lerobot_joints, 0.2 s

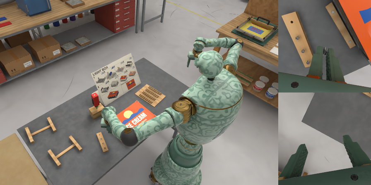R joints 131 76 -115 134 -112 111 -114, 320 -312 310, -1 1 -100, 72 69 0, 66. L joints 80 79 -98 98 -120 80 -49, 390 482 105, 0 1 -100, -72 -69 -1, 8. Torso joints 393. Base. Camera -235 899 1305, 46 -50 -73, -70 -72 5
{"right_j1.pos": 131.2, "right_j2.pos": 75.7, "right_j3.pos": -115.4, "right_j4.pos": 133.9, "right_j5.pos": -112.4, "right_j6.pos": 111.5, "right_j7.pos": -113.8, "right_grip.pos": 60, "left_j1.pos": 79.7, "left_j2.pos": 79.3, "left_j3.pos": -98.4, "left_j4.pos": 97.9, "left_j5.pos": -119.7, "left_j6.pos": 80.3, "left_j7.pos": -48.8, "left_grip.pos": 7, "t1.pos": 392.8, "forward.pos": 0.0, "left.pos": 0.0, "turn_left.pos": 0.0}

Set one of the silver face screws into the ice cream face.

{"right_j1.pos": 131.3, "right_j2.pos": 75.7, "right_j3.pos": -115.4, "right_j4.pos": 134.0, "right_j5.pos": -112.5, "right_j6.pos": 111.5, "right_j7.pos": -113.7, "right_grip.pos": 60, "left_j1.pos": 77.6, "left_j2.pos": 85.4, "left_j3.pos": -98.7, "left_j4.pos": 110.9, "left_j5.pos": -123.6, "left_j6.pos": 79.4, "left_j7.pos": -40.7, "left_grip.pos": 0, "t1.pos": 392.8, "forward.pos": 0.2, "left.pos": 0.0, "turn_left.pos": 0.0}
